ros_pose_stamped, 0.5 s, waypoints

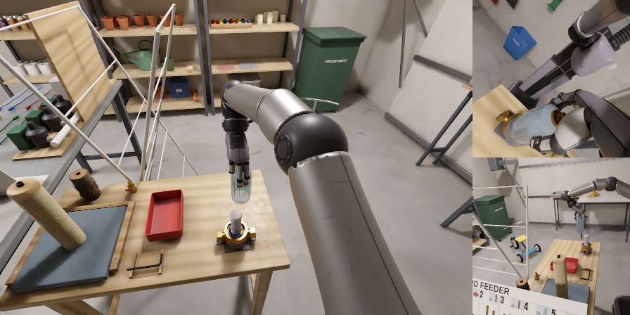R 511 -147 247, 1 0 -100, -97 23 -1, 48, tips 12 8 104, 20 69 105, 5 70 105, -8 36 47. Base. Camera 133 -24 652, 72 -21 -66, -28 -96 0
pose: {position: {x: 0.5115, y: -0.1471, z: 0.2468}, orientation: {x: -0.621, y: 0.784, z: -0.002, w: 0.002}}
gripper: {position: 0.0485}
thumb: {thumb_x: 0.0124, thumb_y: 0.0085, thumb_z: 0.1044}
index: {index_x: 0.0202, index_y: 0.0693, index_z: 0.1051}
middle: {middle_x: 0.0053, middle_y: 0.0699, middle_z: 0.1049}
ring: {ring_x: -0.0082, ring_y: 0.0363, ring_z: 0.0472}
base: {forward: 0.0000, left: 0.0000, turn_left: 0.000}

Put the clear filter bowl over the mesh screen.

pose: {position: {x: 0.4708, y: -0.1200, z: 0.2502}, orientation: {x: -0.874, y: 0.486, z: 0.000, w: -0.001}}
gripper: {position: 0.0326}
thumb: {thumb_x: 0.0144, thumb_y: 0.0396, thumb_z: 0.0974}
index: {index_x: 0.0182, index_y: 0.0547, index_z: 0.1031}
middle: {middle_x: 0.0053, middle_y: 0.0553, middle_z: 0.1019}
ring: {ring_x: -0.0082, ring_y: 0.0356, ring_z: 0.0470}
base: {forward: -0.0004, left: 0.0003, turn_left: 0.001}
